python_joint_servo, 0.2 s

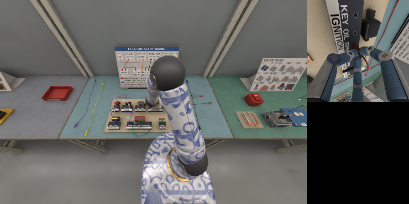R joints -34 32 -6 131 -89 23 143, 472 98 72, 45 -25 -86, 75 -42 51, 9, tips 0 -8 148, 14 4 146, -13 6 146. Torso joints 577. Base. Head 0 55. Camera 12 151 770, 57 0 -82, 0 -100 0
arm.servo_j([-0.591, 0.553, -0.110, 2.282, -1.550, 0.396, 2.501])
arm.gripper.move(0.009)
arm.move_thumb(0.000, -0.008, 0.148)
arm.move_index(0.014, 0.004, 0.146)
arm.move_middle(-0.013, 0.006, 0.146)
torso.move(0.577)
base.move(0.000, 0.000, 0.000)
head.move(0.000, 0.960)

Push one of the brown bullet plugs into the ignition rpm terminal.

arm.servo_j([-0.590, 0.536, -0.105, 2.287, -1.521, 0.402, 2.471])
arm.gripper.move(0.014)
arm.move_thumb(0.000, -0.016, 0.151)
arm.move_middle(-0.013, 0.007, 0.145)
